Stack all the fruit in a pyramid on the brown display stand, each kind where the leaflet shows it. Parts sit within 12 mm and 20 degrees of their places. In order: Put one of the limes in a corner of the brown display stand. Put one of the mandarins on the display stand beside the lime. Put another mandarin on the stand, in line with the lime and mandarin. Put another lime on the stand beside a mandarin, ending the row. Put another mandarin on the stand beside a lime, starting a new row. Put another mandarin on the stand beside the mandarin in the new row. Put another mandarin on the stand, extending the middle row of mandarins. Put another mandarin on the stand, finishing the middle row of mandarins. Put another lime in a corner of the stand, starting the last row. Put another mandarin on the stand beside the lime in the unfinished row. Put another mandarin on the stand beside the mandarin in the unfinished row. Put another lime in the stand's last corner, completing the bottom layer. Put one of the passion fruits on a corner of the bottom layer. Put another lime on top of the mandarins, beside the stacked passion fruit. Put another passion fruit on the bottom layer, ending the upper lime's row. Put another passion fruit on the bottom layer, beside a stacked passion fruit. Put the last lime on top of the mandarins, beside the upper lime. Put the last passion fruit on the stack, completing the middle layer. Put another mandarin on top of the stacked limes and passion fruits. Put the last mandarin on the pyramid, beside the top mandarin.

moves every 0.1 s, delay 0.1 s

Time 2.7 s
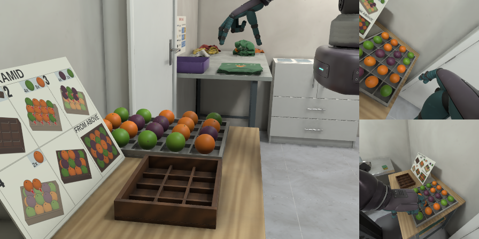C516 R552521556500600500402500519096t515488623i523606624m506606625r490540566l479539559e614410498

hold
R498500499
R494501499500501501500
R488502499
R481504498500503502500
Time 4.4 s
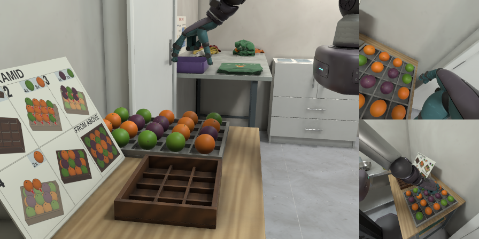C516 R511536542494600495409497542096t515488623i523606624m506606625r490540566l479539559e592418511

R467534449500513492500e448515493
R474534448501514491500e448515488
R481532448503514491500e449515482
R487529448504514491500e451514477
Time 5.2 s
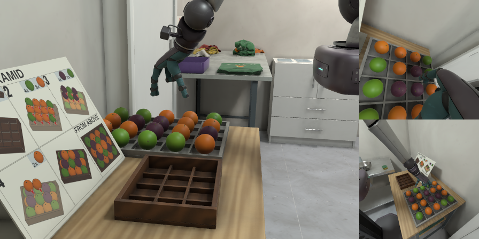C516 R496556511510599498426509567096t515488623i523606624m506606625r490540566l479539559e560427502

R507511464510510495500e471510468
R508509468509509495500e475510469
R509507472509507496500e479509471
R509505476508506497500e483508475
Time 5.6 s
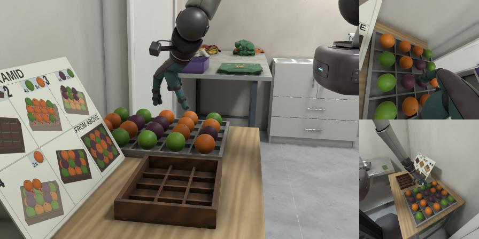C516 R498560499516598507435505576096t515488623i523606624m506606625r490540566l479539559e551430492

R509503481507505498500e487506479
R507502486505504498500e490505484
R505501491
R503500495502501499500
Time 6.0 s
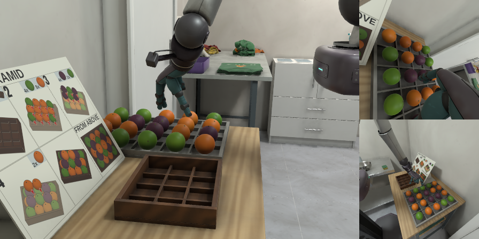C516 R500561492520597514440501580096t515488623i523606624m506606625r490540566l479539559e546432485

hold
hold
hold
hold
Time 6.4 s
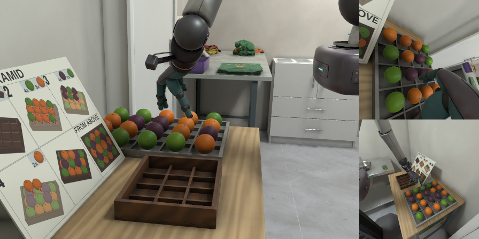C516 R501561491521597515441500580096t515488623i523606624m506606625r490540566l479539559e545433483

hold
R502499501
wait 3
R502504501499500502500t500508501i500489501m500492500
R502509502497500504500t500512501i500485501m500488500
R503514503495500506500t500513501i501487500m500488500
R503516503494500508500t500512500i501496500m500488500
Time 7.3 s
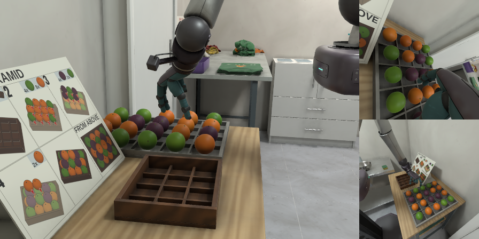C516 R501563491519597514441500580082t515497624i523593625m506597625r490540566l479539559e545433483

R503516503494500509500t500506500i500496500m500495500
R503516502494500509500t500504500m500495500
R503516502494500509500t500504500i500496500m500499500r500500499
R503516502493500508500t500501500i500499500
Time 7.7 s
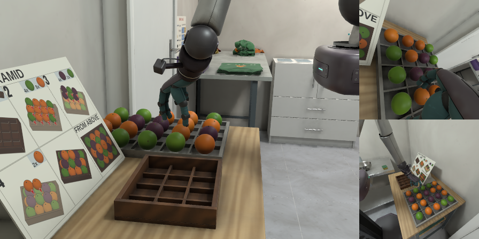C516 R501568492510599508441500580067t515506624i524588625m506589625r490540566l479539559e544435485

R503517502494500508500m500499500
R502516501494500507500
R502516500
R502516500
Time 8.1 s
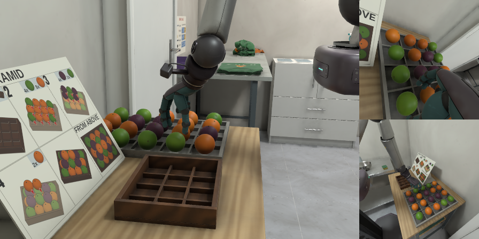C516 R501574492501600501441500580065t515507624i524587625m506588625r490540566l479539559e542438488

R502517500
R501517500t500505500i500495500m500495500
R501515501
R501513501t500501500i500499500m500499500
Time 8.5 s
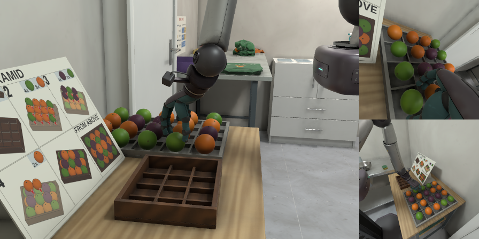C516 R502579492500600500441500580061t515509624i524584625m506585625r490540566l479539559e539443489

R501508501t500505500i500498500m500498500l500500499
Rt500499500i500499500m501500500l500500501
R501501500t500504500i500497500m500497500l500500499
Rt500504500i500496500m500495500l500500501
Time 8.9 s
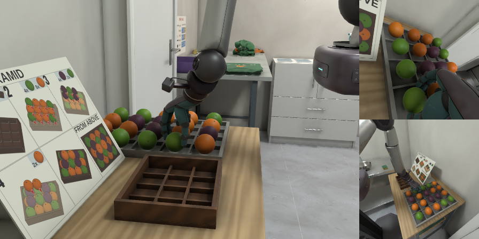C516 R501582492500600500441500580056t515511624i524582625m506583625r490540566l479539559e537446490

Rt500512500i500488500m500488500
Rt500501500i500498500m500498500
Rt500504499l500500499
Rt501510498i499499499m500500498r500500497l501500497
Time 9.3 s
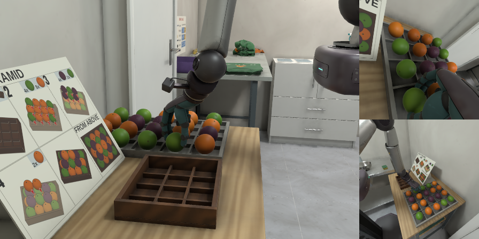C516 R501582492500600500441500580050t515513625i524579626m506578626r490540566l478539560e537446490

Rt501512499i499496500m500497499
R501498501t501509499i499494499m500496499r500500497l501501497
R501492501t501510499i500491499m500493499r500500497l501501497
R501484501
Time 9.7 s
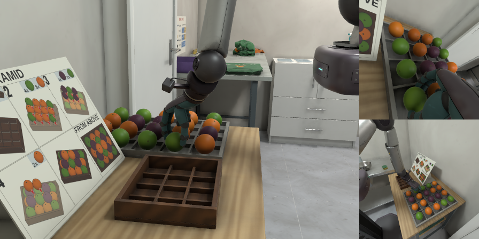C516 R502582492500600500441500580048t515516624i523580625m506579625r490540562l479540556e536446490

R501471500t500511499r500500497l500500498
R501461500
R501457500i499494499m500495499r500501497l500500498
R501461500
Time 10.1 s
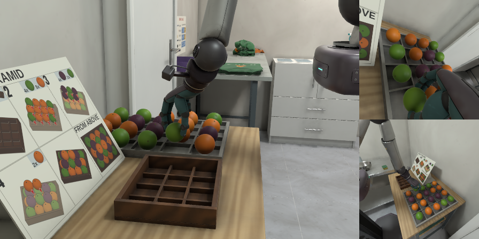C516 R501573492500600500441500581047t515516624i524578625m506578625r490540559l479540554e541440489

R501473500
Rt501512498r500501498l500501499
hold
hold
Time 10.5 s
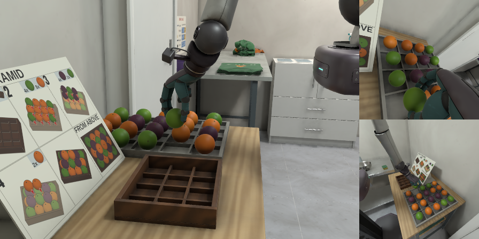C516 R502565492500600500441500580047t515516624i524578625m506578625r490541557l478541552e548431486

Rt502511499r499501499l500501499
hold
R502499494
R503500482499500499500
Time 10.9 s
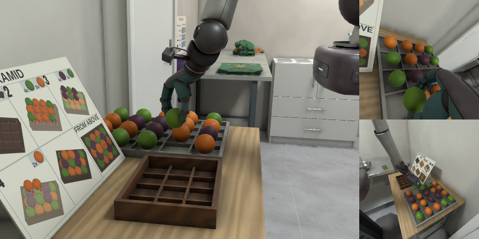C516 R502565492500600500441500580047t516516624i524578625m506578625r490542556l478542551e548431486

R505501464498500499500
R507501448497500498500
R509502437496500497500
R510502432495500496500
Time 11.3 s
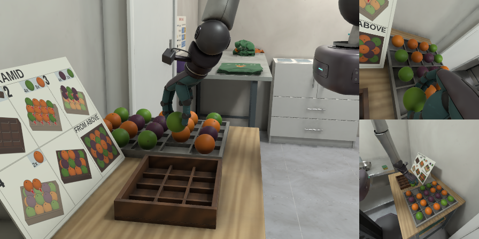C516 R503565481501600498441503581047t516516624i524578625m506578625r490542556l478542551e547431483

R510503430494500496500
R510503430494500496500
R510502430494500495500
R510502429494500495500t500512498r500501500
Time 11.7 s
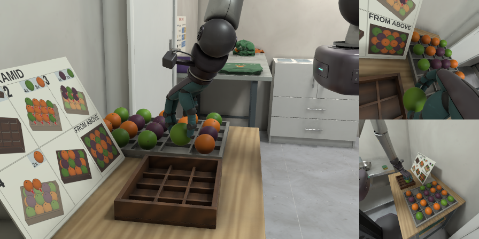C516 R506567458506600492441510580047t516516624i524578625m506578625r490542556l478542551e543433475

R511502429493500495500
R510502429493500496500
R510503430494500496500
R510505431494500496500
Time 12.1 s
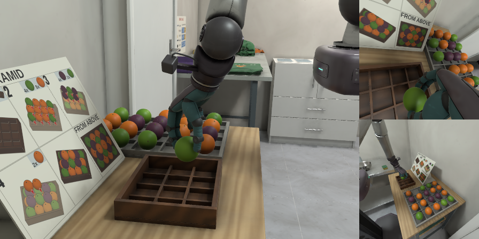C516 R508567435511598485442518579047t516516624i524579625m506578625r490543556l478542551e540436467

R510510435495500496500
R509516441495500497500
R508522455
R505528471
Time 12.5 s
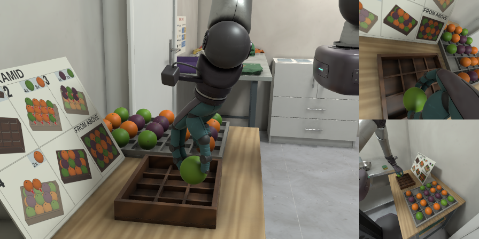C516 R511571414515597480443525578047t516516624i524579625m506578625r490543556l478542551e536443458

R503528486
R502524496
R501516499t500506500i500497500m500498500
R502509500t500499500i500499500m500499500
